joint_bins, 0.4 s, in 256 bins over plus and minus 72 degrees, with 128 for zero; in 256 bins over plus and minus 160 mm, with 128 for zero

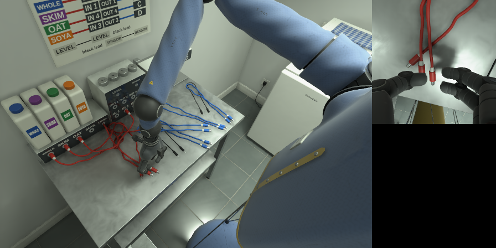R joints 103 6 -128 116 -51 -4 -82, 567 61 48, 0 1 -100, 10 -100 -1, 24, tips 0 -24 159, 15 23 160, -15 23 160. Torso joints 805. Base. Camera 244 391 898, 31 -55 -77, -80 -59 10

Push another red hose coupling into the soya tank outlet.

127 129 130 129 126 127 122 40 128 128 128 128 128 128 128 128 128 127 128 128 128
